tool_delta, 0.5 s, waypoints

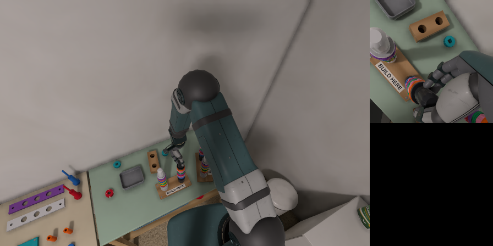R -23 849 422, 34 80 -49, -46 60 66, 33, tips 16 23 124, 23 70 125, 6 73 125. Base. Camera 1083, 0 78 63, 100 0 0

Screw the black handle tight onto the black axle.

R497499501500581608485t500508499i500498500m500494498 B500500500
